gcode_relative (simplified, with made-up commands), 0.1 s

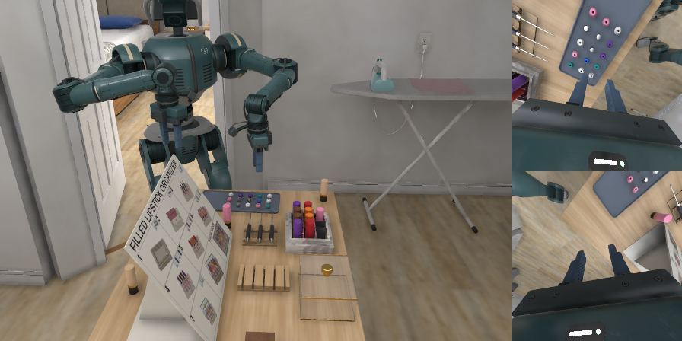R 439 -210 229, 0 0 -100, 91 42 0, 42. L 543 36 127, -1 0 -100, -94 35 1, 33. Base. Camera 1627 -622 736, -77 46 -44, 52 85 -1

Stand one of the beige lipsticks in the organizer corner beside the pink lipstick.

M100 (base) -0.5 -5.6 0.4
